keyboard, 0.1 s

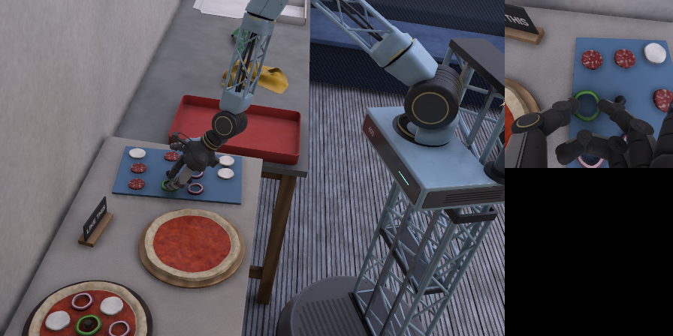R -115 1108 1300, -56 83 1, 2 1 100, 29, tips 0 -28 175, 30 128 154, 0 25 180, -30 -25 119. Camera 1162, 7 62 78, 99 -12 0

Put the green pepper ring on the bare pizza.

> d1 r5 s3 x15
